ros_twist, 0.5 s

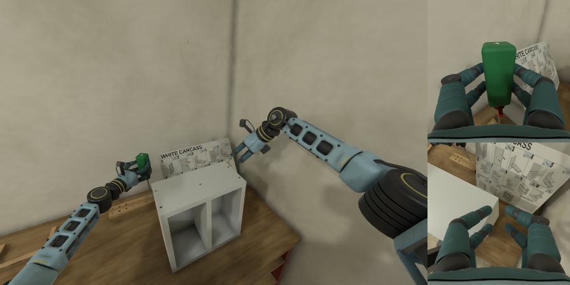R 693 -103 348, 34 51 -79, 83 -56 0, 20, tips 18 -18 131, 19 18 131, -19 18 131, -19 -19 131. L 763 311 252, 95 -31 -3, -31 -95 -2, 35, tips 19 24 129, 19 -27 131, -19 -26 131, -19 25 131. Base. Head -1 27. Camera 148 0 681, 89 -1 -45, -1 -100 0

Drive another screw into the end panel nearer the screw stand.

right_twist: {linear: {x: 0.001, y: 0.000, z: 0.000}, angular: {x: 0.00, y: 0.00, z: 0.00}}
right_gripper: {position: 0.019}
right_thumb: {thumb_x: 0.000, thumb_y: 0.000, thumb_z: 0.000}
right_index: {index_x: 0.000, index_y: 0.000, index_z: 0.000}
right_middle: {middle_x: 0.000, middle_y: 0.000, middle_z: 0.000}
right_ring: {ring_x: 0.000, ring_y: 0.000, ring_z: 0.000}
left_twist: {linear: {x: 0.000, y: 0.001, z: 0.011}, angular: {x: 0.00, y: 0.00, z: 0.00}}
left_gripper: {position: 0.020}
left_thumb: {thumb_x: 0.000, thumb_y: 0.000, thumb_z: 0.000}
left_index: {index_x: 0.000, index_y: 0.000, index_z: 0.000}
left_middle: {middle_x: 0.000, middle_y: 0.000, middle_z: 0.000}
left_ring: {ring_x: 0.000, ring_y: 0.000, ring_z: 0.000}
cmd_vel: {linear: {x: 0.000, y: 0.000}, angular: {z: 0.000}}
head: {pan: 0.00, tilt: 0.00}
